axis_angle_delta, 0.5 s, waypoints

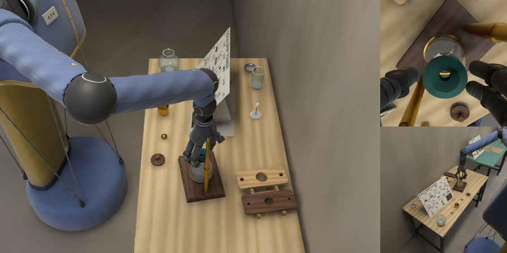R 751 -239 154, 0 0 -100, -49 -87 0, 64, tips 0 -44 176, 15 43 178, -15 42 178. Base. Camera 915 -1193 1421, -14 64 -75, 97 22 1

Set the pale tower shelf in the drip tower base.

position: 0.2 0.5 4.1; rotation: -0.08 -0.16 0.98 0.6; gripper: 6.6; thumb: 0.0 -0.1 0.0; index: 0.0 0.1 0.0; middle: 0.0 0.1 0.0
base: 0.0 0.0 0.0
